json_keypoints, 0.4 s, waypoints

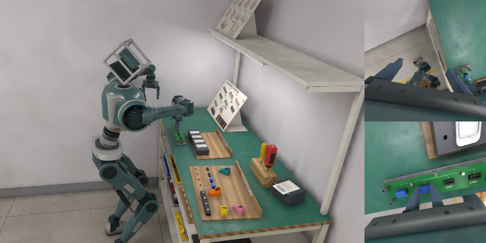R 413 104 45, 0 0 -100, -17 -99 0, 25. L 299 398 183, 1 0 -100, 72 -70 1, 110. Base. Camera -267 -1709 997, 33 84 -42, 94 -35 5
{"right": {"points": [412.8, 104.1, 165.1, 417.1, 126.3, 45.2, 409.5, 82.3, 45.1]}, "left": {"points": [297.4, 398.4, 303.2, 345.2, 352.9, 183.7, 252.0, 443.6, 182.7]}, "base": [0.0, 0.0, 0.000]}

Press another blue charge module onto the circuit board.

{"right": {"points": [413.6, 107.7, 155.5, 414.7, 117.7, 35.5, 411.5, 97.9, 35.5]}, "left": {"points": [297.6, 398.2, 303.1, 345.3, 352.8, 183.6, 252.1, 443.4, 182.6]}, "base": [-0.1, 0.1, 0.000]}
